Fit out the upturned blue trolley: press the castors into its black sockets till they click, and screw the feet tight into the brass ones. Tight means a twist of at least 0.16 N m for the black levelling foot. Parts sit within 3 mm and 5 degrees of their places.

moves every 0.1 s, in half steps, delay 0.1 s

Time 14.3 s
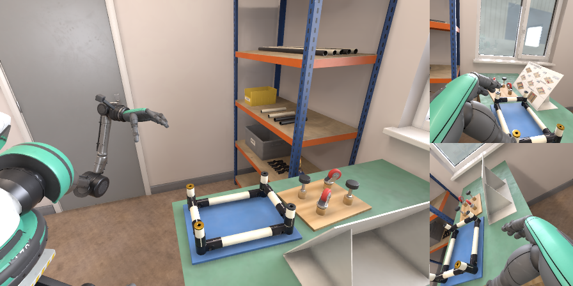C525 R483589304501543590597521489096t515488623i521606624m504606625r487607622l472604602e407627236 L443576444549559436413539469096t515512623i521394624m504394625r487393622l472396602e371635450

hold
R500496500e497490493 L500496500
R497484500e488470482 L497484500e501488498
R496470499e481448474 L496470499e500474497
R496458499e479432475 L496458499501500498500e498462496
R498450499e481426479 L497452500e497454498
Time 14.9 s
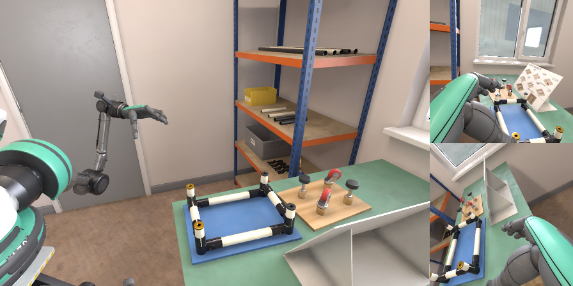C525 R482585304501544590597521489096t515488623i521606624m504606625r487607622l472604602e405621233 L443571444549559436413539469096t515512623i521394624m504394625r487393622l472396602e371632450

R500442500501500498500e486422482 L497444500e498446503
R500446500e488428486 L500446500e498446503
R500454500e489438492 L502452501e496452499
R500458500e489442495 L502456501e495456496
R500458500e489442495 L500458500e495456496
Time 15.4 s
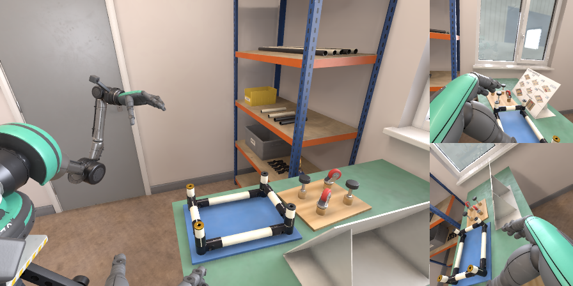C525 R482570304501543590597520489096t515488623i521606624m504606625r487607622l472604602e401599228 L442556445550559436414540470096t515512623i521394624m504394625r487393622l472396602e371616450

R501458498e492442494 L500458500e495456496
R501458498e494444495 L500458500e495456496
R500460500e492446497 L501458498e495456496
R500458500e494444495 L501456498e497456498
R500458500e494444495 L500458500e497456498
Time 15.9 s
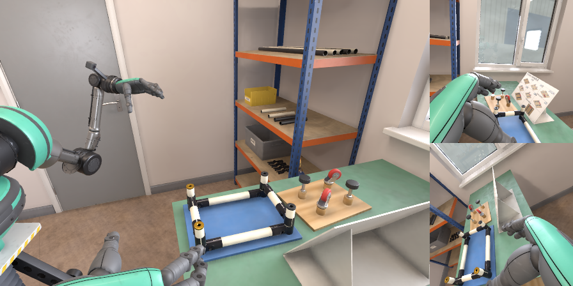C525 R482560304501543590597520489096t515488623i521606624m504606625r487607622l472604602e399588227 L443546444550559436413540470096t515512623i521394624m504394625r487393622l472396602e370607450

R500460500499500502500e494446495 L502460501e497458498
R500460500e495446496 L502460501e497458498
R503462500e494446495 L502460501e497458498
R503464500e492448494 L500464500499500502500e496460495
R500472500e487450493 L501472498e495468489
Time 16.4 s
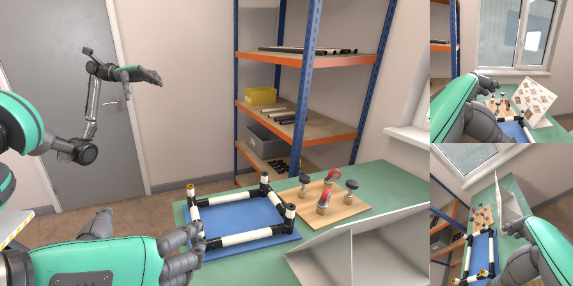C525 R483549304501544590597521489096t515488623i521606624m504606625r487607622l472604602e398573226 L443536445550559436413540470096t515512623i521394624m504394625r487393622l472396602e369595449

R500484500e489466495 L501484498e497480490
Re494484495
L502502501
hold
hold
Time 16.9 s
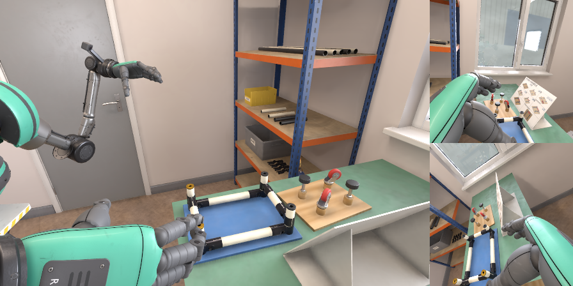C525 R483547304501544590597521489096t515488623i521606624m504606625r487607622l472604602e396566225 L443534444549559436413539469096t515512623i521394624m504394625r487393622l472396602e368591448

hold
R501500498502502501500
R516512494508504506500e500496497
R546534484521508512500e498496496
R576560463533516519500e496494495 L500498500
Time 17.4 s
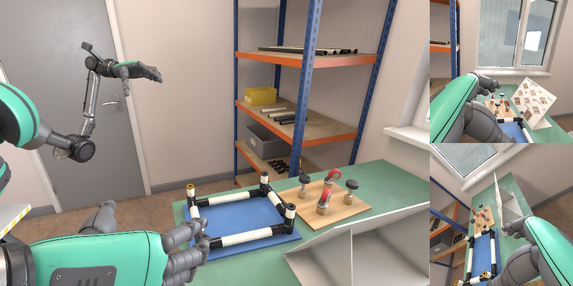C525 R485549303501540592596524488096t515488623i521606624m504606625r487607622l472604602e396566225 L443533444549559436413539469096t515512623i521394624m504394625r487393622l472396602e369591448

R594582437538528522500e495490494
R594592417536536521500e492494494
R575584416528536515500e492494494
R546558439516526509500e494496495
R519524470e496494495
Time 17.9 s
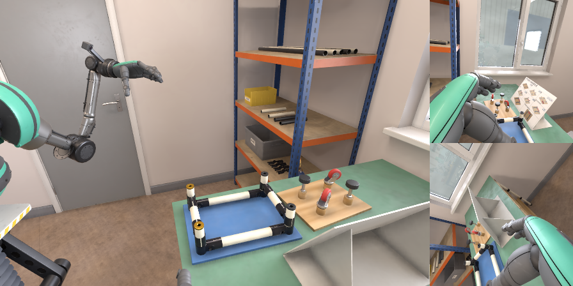C525 R507568287520514597586544476096t515488623i521606624m504606625r487607622l472604602e395565224 L443533444549559436413539469096t515512623i521394624m504394625r487393622l472396602e369591448

Re500496497
hold
R499496502500502500500
hold
B500503498
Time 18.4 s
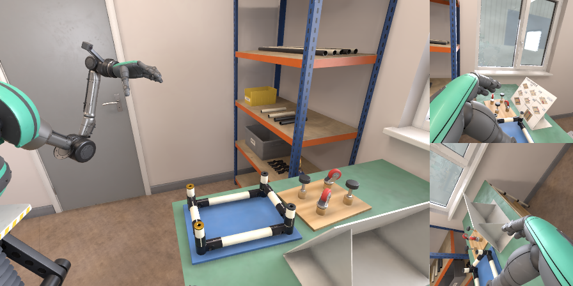C525 R508569285524513596585545473096t515488623i521606624m504606625r487607622l472604602e394564223 L443533444549559436413539469096t515512623i521394624m504394625r487393622l472396602e369591448

R500500500 B500508496
B499514492
B499520489
B499526486
B499531483
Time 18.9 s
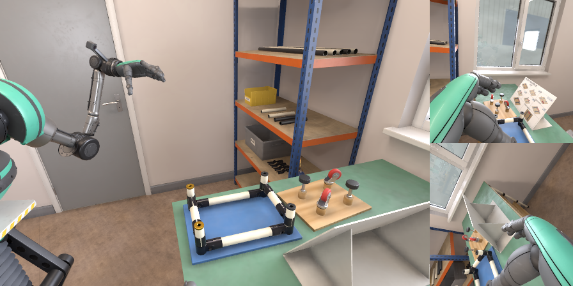C525 R507570287526513596584545471096t515488623i521606624m504606625r487607622l472604602e391564227 L445533448548559435412539472096t515512623i521394624m504394625r487393622l472396602e370591453

B499536480
B499540477
B499544475
B499548473
B499552471
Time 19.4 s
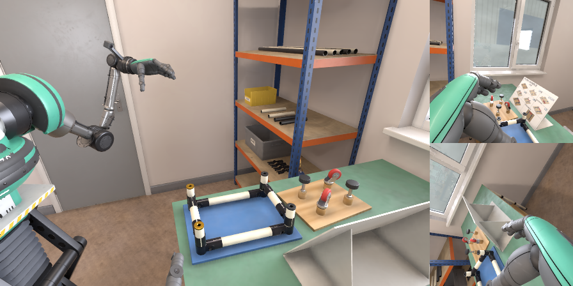C525 R501569296534513593582545464096t515488623i521606624m504606625r487607622l472604602e382564244 L453533461542559431410539479096t515512623i521394624m504394625r487393622l472396602e378591471

B499555469
B498557468
B498558467
B499559467
B499560466
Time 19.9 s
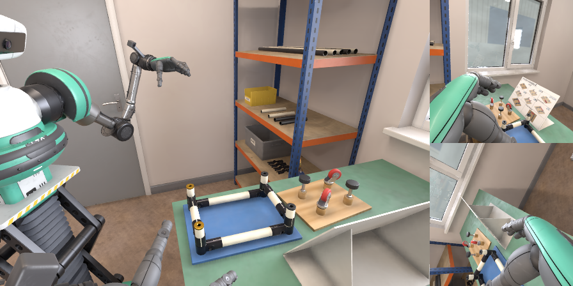C525 R494569309544513589577545455096t515488623i521606624m504606625r487607622l472604602e370564271 L465533479534559427409539489096t515512623i521394624m504394625r487393622l472396602e391591496

B499560466
B499559467
B499558468
B499556469
B499553470
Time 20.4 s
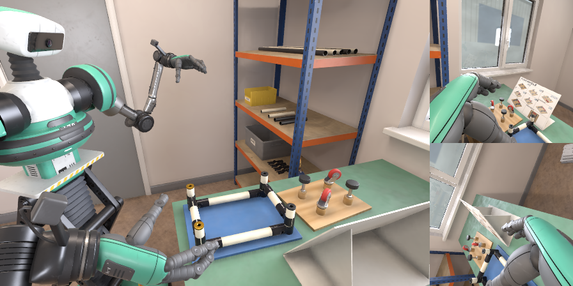C525 R489569324554513583571545446096t515488623i521606624m504606625r487607622l472604602e361564301 L480533496525559423408539500096t515512623i521394624m504394625r487393622l472396602e410591522

B499550472
B498546474
B498542476
B499538478
B499534481
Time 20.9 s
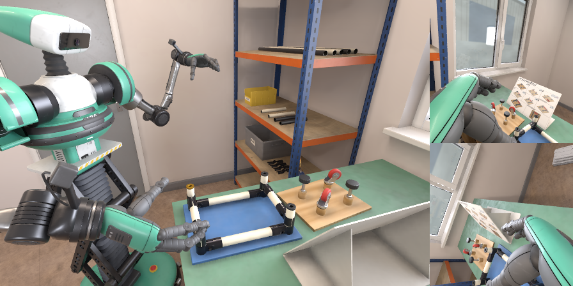C525 R486569336562513577566545440096t515488623i521606624m504606625r487607622l472604602e356564326 L494533509517559421408539509096t515512623i521394624m504394625r487393622l472396602e426591541

B499528484
B499523488
B500517491
B500511494
B500505496
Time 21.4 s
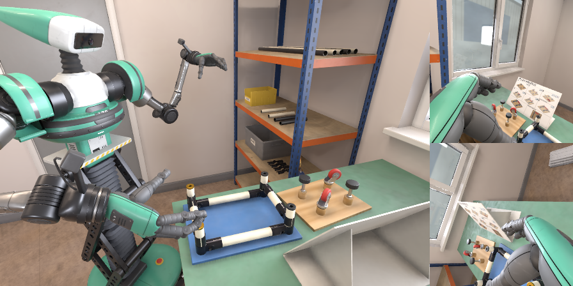C525 R485569343566513574563545436096t515488623i521606624m504606625r487607622l472604602e355564340 L501533514513559420409539513096t515512623i521394624m504394625r487393622l472396602e437591551

B499504495
B500508489
B500516479
B501524470
B501532461
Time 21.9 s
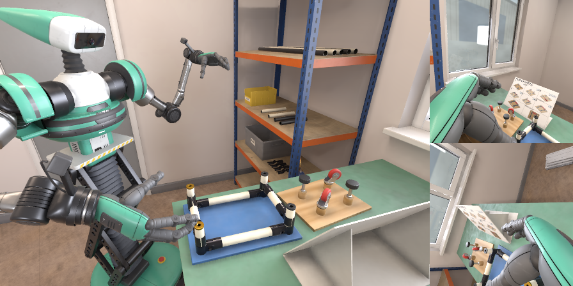C525 R481570341569512571560545434096t515488623i521606624m504606625r487607622l472604602e352564345 L505533511510559420410539518096t515512623i521394624m504394625r487393622l472396602e442591553

B502538452
B502544444
B502548438
B503552433
B504555428
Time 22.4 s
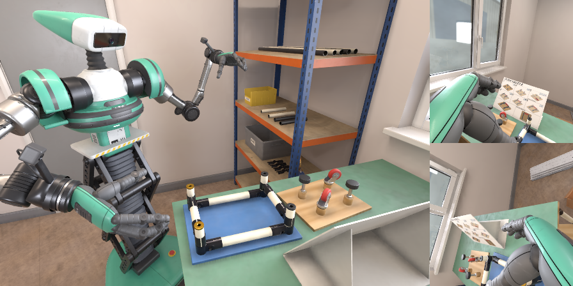C525 R467569343581513557546545424096t515488623i521606624m504606625r487607622l472604602e342564369 L524533506494559419415539534096t515512623i521394624m504394625r487393622l472396602e467591558

B504558425
B504559424
B504559424
B504559424
B504557426
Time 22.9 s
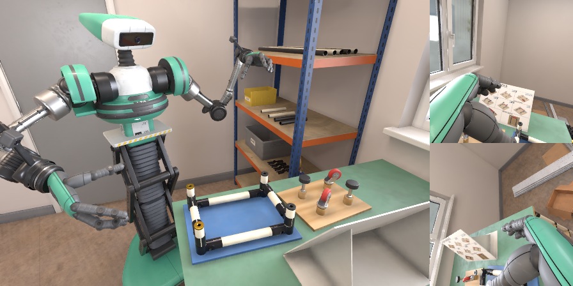C525 R449569348594513533524545414096t515488623i521606624m504606625r487607622l472604602e335564406 L548533490473559424427539556096t515512623i521394624m504394625r487393622l472396602e506591555

B503554430
B503550436
B502546441
B502540448
B501534456
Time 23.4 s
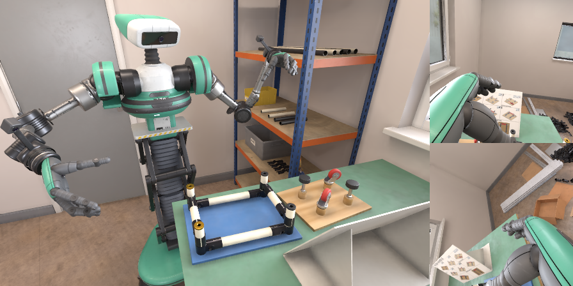C525 R435569357599513509503545411096t515488623i521606624m504606625r487607622l472604602e338564441 L564533471455559432442539572096t515512623i521394624m504394625r487393622l472396602e540591544

B501528465
B501521473
B500513483
hold
hold
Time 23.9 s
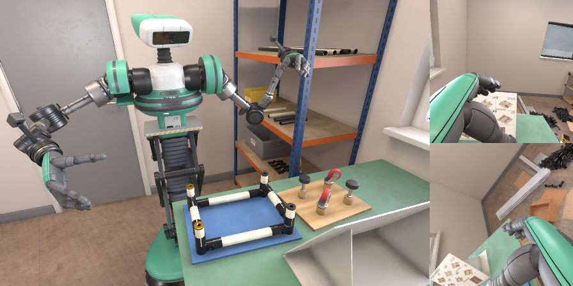C525 R430569361599513499493545411096t515488623i521606624m504606625r487607622l472604602e342564458 L570533462449559437450539577096t515512623i521394624m504394625r487393622l472396602e555591535

hold
hold
hold
hold
hold
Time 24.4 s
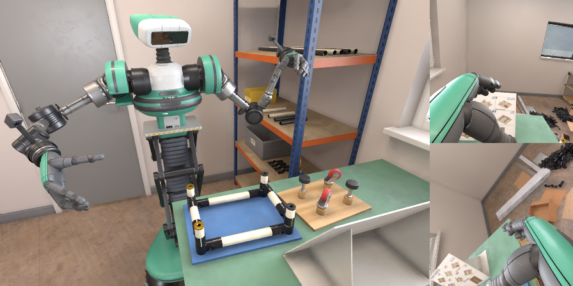C525 R429569361599513499494545411096t515488623i521606624m504606625r487607622l472604602e342564458 L569533462449559437450539577096t515512623i521394624m504394625r487393622l472396602e555591535

hold
hold
hold
Lr500502500
Li501500500m501500500r500520501l501508504
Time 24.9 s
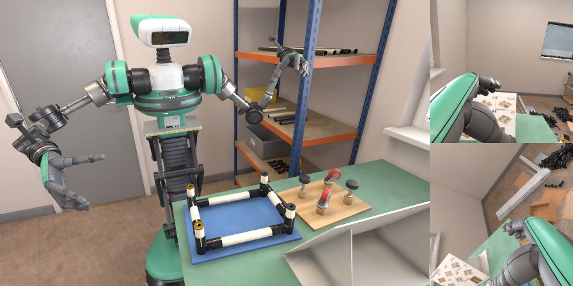C525 R429569361599513499494545411096t515488623i521606624m504606625r487607622l472604602e342564458 L569533462449559437450539577096t515512623i521394624m504394625r487393622l472396602e555591535

Li502500500m502500500r501552487l503537506
Lr502562458l507561486
Li502500500r502543447l506554460
Lr502515460l505527455
Lr501502486l501504473
